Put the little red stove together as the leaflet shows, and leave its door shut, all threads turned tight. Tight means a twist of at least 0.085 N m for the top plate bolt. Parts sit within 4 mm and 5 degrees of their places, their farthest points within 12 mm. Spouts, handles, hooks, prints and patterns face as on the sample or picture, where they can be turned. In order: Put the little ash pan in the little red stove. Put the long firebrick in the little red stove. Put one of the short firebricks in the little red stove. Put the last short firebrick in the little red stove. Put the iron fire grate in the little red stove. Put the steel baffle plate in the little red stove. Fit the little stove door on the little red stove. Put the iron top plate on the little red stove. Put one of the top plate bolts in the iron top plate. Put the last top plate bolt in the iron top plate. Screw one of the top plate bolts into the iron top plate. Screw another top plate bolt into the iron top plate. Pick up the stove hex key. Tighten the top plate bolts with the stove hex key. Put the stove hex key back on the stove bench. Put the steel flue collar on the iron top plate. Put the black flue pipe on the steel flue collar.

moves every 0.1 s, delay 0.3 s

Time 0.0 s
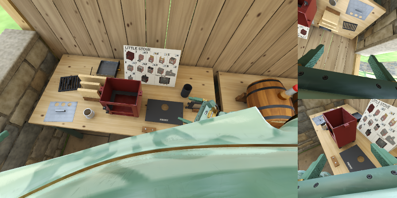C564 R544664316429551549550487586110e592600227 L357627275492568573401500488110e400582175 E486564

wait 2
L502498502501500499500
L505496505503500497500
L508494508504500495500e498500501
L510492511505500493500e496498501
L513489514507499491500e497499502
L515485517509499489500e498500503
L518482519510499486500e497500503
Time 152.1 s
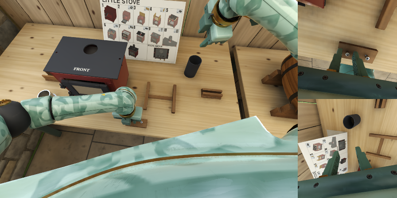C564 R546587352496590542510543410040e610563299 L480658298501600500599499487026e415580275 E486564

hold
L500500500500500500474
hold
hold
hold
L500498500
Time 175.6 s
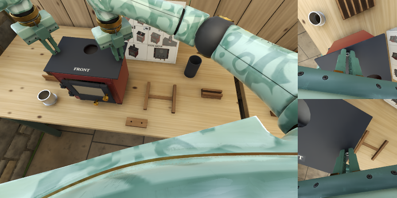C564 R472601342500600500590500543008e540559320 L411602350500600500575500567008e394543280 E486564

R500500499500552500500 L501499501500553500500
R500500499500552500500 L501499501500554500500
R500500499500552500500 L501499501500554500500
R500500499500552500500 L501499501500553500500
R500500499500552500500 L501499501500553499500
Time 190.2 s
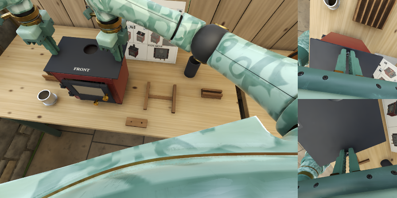C564 R472601342500600499541500591009e538562318 L410602350499600500518500598008e394540280 E486564

R500500500500552500500e502493503 L501499500500554500500
R500500500500552500500 L501499500500554500500
R500500500500553500500 L501499500500553500500
R500500500500552500500 L501499500499553500500
R500500500500552499500 L501499500499553500500
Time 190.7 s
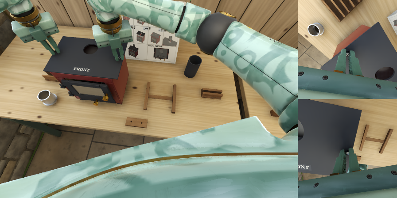C564 R472601342500600499598500517009e540557320 L410602350500600500592500539008e394544280 E486564

R500500500500552499500 L501499501500553500500
R500500500501552499500 L501499501500553500500
R500500500501552500500 L501499500500553500500
R500500500500552500500e501493502 L501499500500553500500
R500500500500552500500 L501499500500553500500
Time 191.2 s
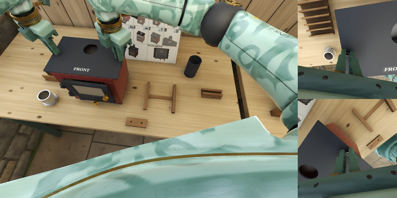C564 R472601342500600499570499428009e542552322 L410602350499600500583500444008e395548280 E486564

R500500500500553500500 L501499500499554500500
R500500500500552500500 L501499500499553500500
R500500500500552500500 L501499500500553500500
R500500500500553500500 L501499500500554499500
R500500500500553499500 L501499500500554499500
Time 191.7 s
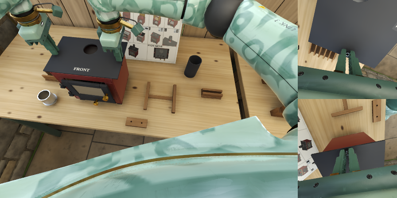C564 R472601342500600500480500402009e542547324 L410602350499600500499500400008e396551279 E486564

R500500500500552499500 L501499500500553500500e502501501
R500500500501552500500 L501499500500553500500
R500500500501552500500 L501499500500553500500
R501500500500552499500 L501499500500554500500
R501500500500552499500 L501499500500554500500
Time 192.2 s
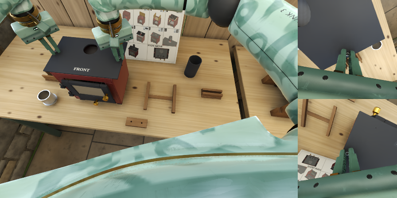C564 R472601342500600499408500462009e542540324 L410602350500600500416500446008e397554279 E486564

R501500500500552499500 L501499500499553500500
R501500500500548500500 L501499500499549500500
R501500500500530500500 L501499500500531500500
R501500500501511499500
hold
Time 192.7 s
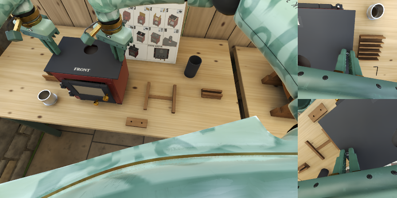C564 R471602342500600499416500555009e541534325 L410602350500600500409500541008e399556280 E486564

R501500500500500500500 L501499500500500500500
hold
R501500500500500500510 L501499500500500500510
hold
hold
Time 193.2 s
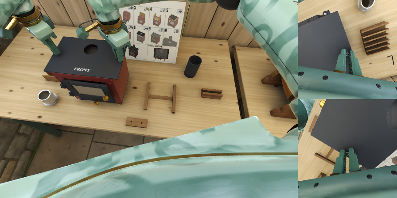C564 R471602342500600500434500575009e541532325 L411602350500600500424500565008e399557280 E486564

hold
R500499499500496500500 L499500499500496500500
R500499499500477500500 L500500499500478500500
R500499499500456500500 L500499500500459500500
R500500500500446500500 L500499500501450500500
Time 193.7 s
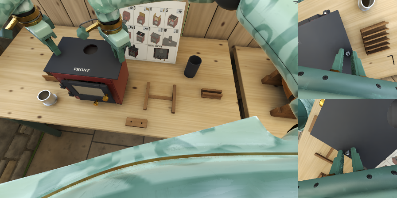C564 R472602342500600500434500575019e541532324 L411602350500600500423500564018e399557280 E486564

R500500500500444501500 L500499499501448500500
R500500499500444501500 L500499499500448500500
R500500499500445500500 L500499500500448500500
R501500500500445500500 L500500499500448500500
R500500500500444500500 L500500499500448500500
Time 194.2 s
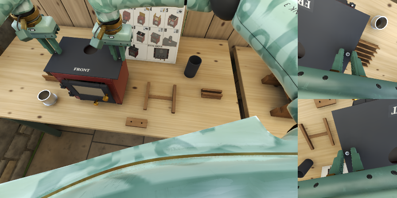C564 R472602342500600500400500500019e542537325 L411602350500600500400500490018e398556279 E486564

R500499500500444500500 L500499499500447500500
R500499499500444500500 L501499500500447500500
R500500499500444500500e499514498 L501500500500447500500
R500499500500444500500 L500500499500448500500
R500500500500444500500 L500499499500448500500
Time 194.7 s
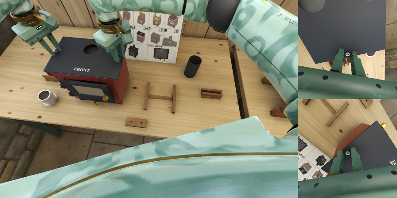C564 R472602342500600500449500414019e542544324 L410602350500600500452500412018e397553279 E486564

R500499499500444501500 L500499499500448500500
R500499499500444501500 L500499499500448500500
R500500500500444500500 L500499500500448500500
R500500500500444500500 L500499500500447500500
R500500499500444500500 L500500499500447500500
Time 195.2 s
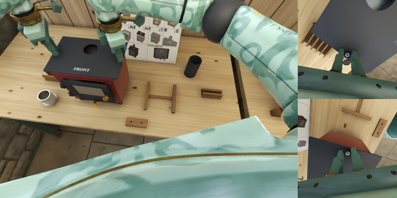C564 R472601342500600499548499412019e542550323 L411602350500600500545500411018e396550279 E486564

R500499499501444501500 L501499499500448500500
R501499499501445501500e498513495 L501499500500448500500e498490501
R501499500500445500500 L500499500500448500500
R500500500500444500500 L500499499500447500500
R500500500500444500500 L500500499500448500500
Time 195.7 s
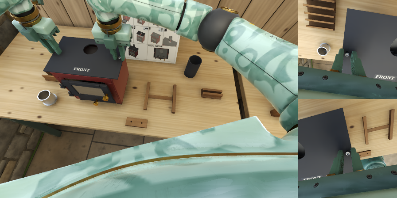C564 R471601342500600500600500497019e541555321 L411602350500600500599500487018e395547280 E486564

R500499500500444500500 L500499499500447500500
R500500499500444500500 L500499499501447500500
R500500499500448500500 L500499500501448501500
R500500499500467500500 L500500500500448500500
R500499500500488500500 L501500499500452500500
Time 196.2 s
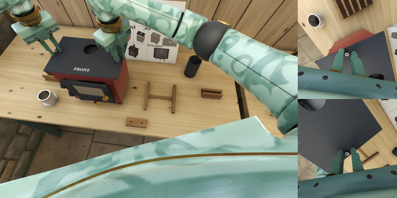C564 R472602342500600499553500585019e539561319 L411602350500600500566500575018e394543280 E486564

L501499499500469500500
hold
L500500500500498500500
L500500500
hold
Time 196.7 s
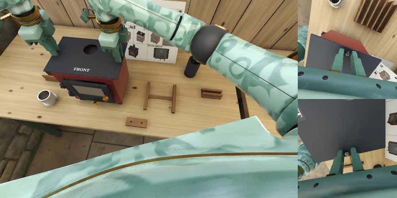C564 R471602342501600499516500599019e538563317 L411602350500600500496500600018e394540280 E486564

R501500499500500500481 L500499499500501500481
hold
hold
hold
R500499501501504500500 L500499500500503500500
R500499501501522500500e501500500 L500499500500521500500
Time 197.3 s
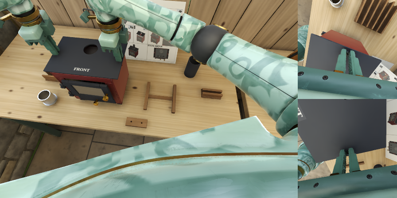C564 R472602342501600499516500599009e538563318 L411602350500600500496500600008e394540280 E486564

R500500500500541500500 L500499500500541500500
R500500500500550500500 L500499500500550500500
R500500500500553500500 L500499500500552500500
R500500500501552500500 L500499500500552500500
R500500500501552500500 L501499500500552500500
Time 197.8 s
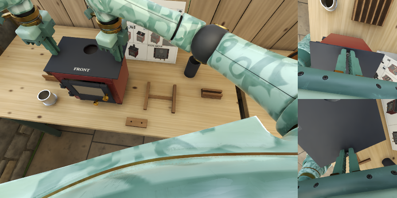C564 R472602342501600500545500589009e538562318 L410602350500600500526500596008e394541280 E486564

R500500500500552500500 L501499501500553500500
R500500500500552500500 L501499501499552500500
R500500500500553500500e501493503 L501499501499553500500
R500500500500552500500 L501499501500552500500
R500500500500552500500 L501499501500552499500
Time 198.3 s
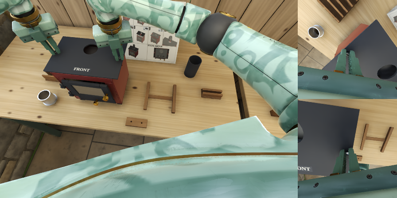C564 R472602342500600500599500513009e541557321 L410602350500600500595500533008e394545280 E486564

R500500500500552500500 L501499501500552499500e501502500
R500500500500552500500 L501499501500552500500
R500500500500552500500 L501499501500552500500
R500500500500552500500 L501499501500553500500
R500500500500552500500 L502499501500553499500
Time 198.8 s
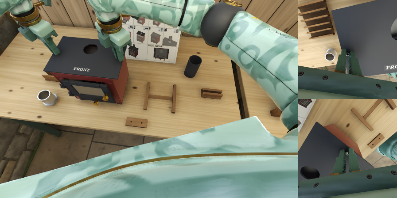C564 R472601342500600500566500425008e542552322 L410602350500600500580500440008e395548280 E486564

R500500500500552499500 L502499500500552499500
R500500500500553499500 L502498500500552499500
R500500500500552500500 L502498500500552500500
R500500500501552500500 L502498500500553500500
R500500500501552500500 L502498500500552499500
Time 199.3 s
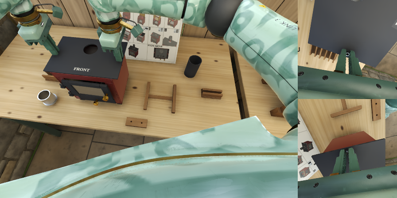C564 R472601342500600500475500403009e542546324 L410602350499600500495500400008e396551280 E486564

R500500500500553500500e499492501 L502498500500553499500
R500500500500552500500 L501498500500552500500
R500500500501552500500 L501498500500552500500
R501500500501552499500 L501498500500552500500
R501500500500551499500 L501498500500552500500
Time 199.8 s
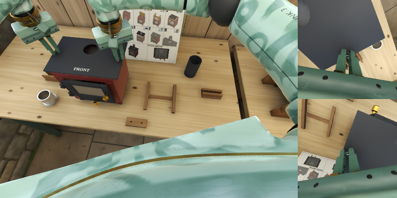C564 R472601342500600499406500466008e542540324 L410602350500600500415500448008e397554279 E486564

R501500500500552500500 L501498500500553500500
R501500500500549500500 L501498500500549500500
R501500500500530499500 L501498500500530500500
R501500500500511499500 L501498500500511500500
hold
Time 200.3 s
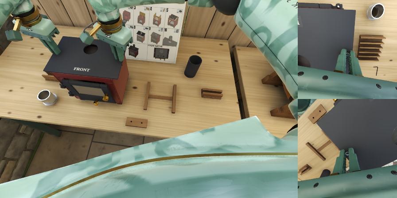C564 R472601342500600500419500558008e542534325 L411602350500600500409500541008e399557279 E486564

hold
R501500500500500500510 L501498500500500500510
hold
hold
R500499499
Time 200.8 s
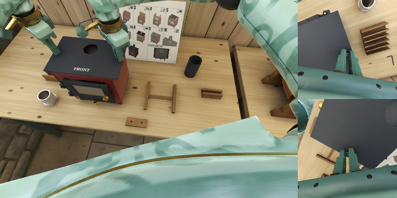C564 R472601342500600499438501578008e541532324 L411602350500600500423500564008e399558279 E486564

R500499499500496500500 L499500499500496500500
R500499499500477500500 L500500499500477500500
R500499499500456500500 L500500499500456500500
R500500500500446501500 L500499499500446500500
R500500500500444501500 L500499499500444500500
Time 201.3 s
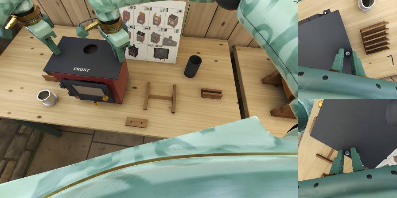C564 R472601342500600499436501577018e541532324 L411602350500600500422500562018e399557279 E486564

R500500499500444500500 L500499500500444500500
R500499499500444500500 L500500500500444500500
R500500500500444501500 L500500499501444500500
R501500500500444501500 L500499499500444500500
R501499499500444500500 L501499500500444500500
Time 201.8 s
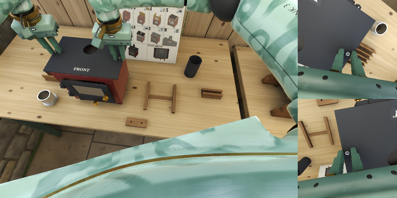C564 R471601342500600500400500494018e542538324 L410602350500600500403500474018e398555279 E486564

R500499500501444500500 L501499500500444500500
R500500500500444500500 L500500499500444500500
R500500500500445500500 L500499499500445500500e497491500
R500500499500445500500 L500499499500444500500
R500499499500444501500 L500499499500444500500
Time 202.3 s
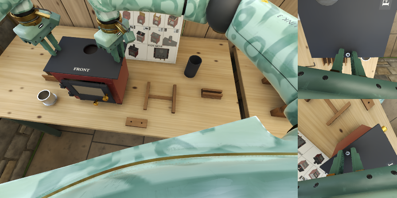C564 R472601342500600500455500411018e542545324 L411602350500600500474500403018e396552279 E486564

R500499499500443501500 L500499499500444500500
R500500500500444500500 L500499500500444500500
R500500500501445500500 L500500500500444500500
R500500499501444500500 L501499500500444500500
R500499499500443500500e497513495 L501499499500444500500
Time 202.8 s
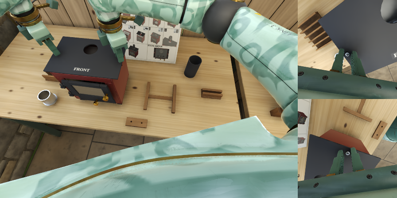C564 R472602342500600499554500416018e542551323 L410602350500600500570500428018e395549279 E486564

R500499499500445500500 L500499499501445500500
R500500500500445500500 L500500499500445500500
R500500500500444500500 L500500499500444500500
R500500500500444500500 L500499500500444500500
R500499500500444501500 L500499500500444500500
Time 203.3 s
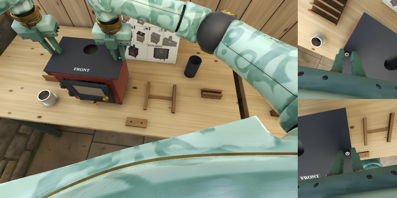C564 R472602342500600500600500504018e540557320 L410602350500600500597500524018e394545280 E486564

R500499499500445500500 L500499499500444500500
R500499499500449500500e496511494 L500499499501448500500
R500500499500467500500 L500499499500468500500
L500499500500488500500
hold
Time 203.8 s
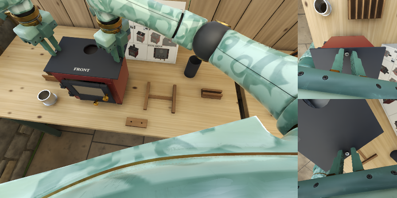C564 R471602342500600500547500588018e539562318 L410602351500600500528500596018e394542280 E486564

L501500499
R501499500500500500500
hold
hold
R500500499500500500481 L500499500500500500482
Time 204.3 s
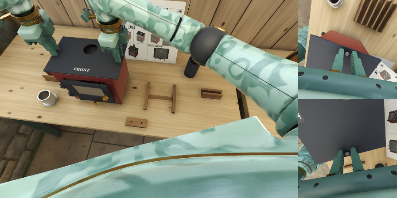C564 R471602342500600500520500598018e538564317 L410602350500600500499500600018e394541280 E486564

hold
hold
hold
R500499501500504500500 L500499500500504500500
R500500500500523500500 L500499500500523500500
R500500500501544500500 L500499500500544500500
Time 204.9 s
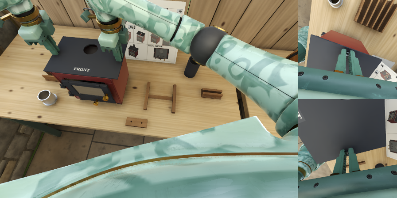C564 R472602342500600500519500598008e538564317 L410602350500600500499500600008e394541280 E486564

R500500500501553500500 L500499500500554500500
R500500500500555500500 L500499500500556500500e500504500
R500500500500555500500 L500499500500555500500
R500500500500556500500 L501499501500555500500
R500500500500556500500 L501499501500555500500
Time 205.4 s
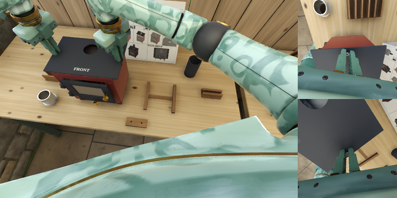C564 R471602342500600500567500574008e539561319 L410602350500600500551500586008e394543280 E486564

R500500500500555500500e502491503 L501499501500555500500
R500500500500555500500 L501499501500556500500
R500500500500555500500 L501499501500555500500
R500500500500556499500 L501499501500556500500
R500500500500555499500 L501499501500555500500
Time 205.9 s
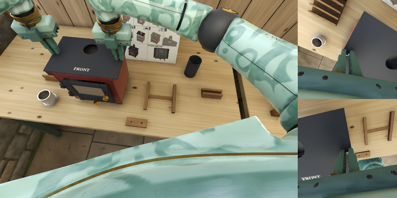C564 R472602342500600500598500481008e541555321 L410602350500600500600500501008e394546280 E486564

R500500500500555500500e501492502 L501499501500555500500
R500500500500555500500 L501499501500555500500
R500500500500555500500 L502499501499556500500
R500500500500555500500 L502499500499555500500
R500500500500555499500 L502499500500555499500
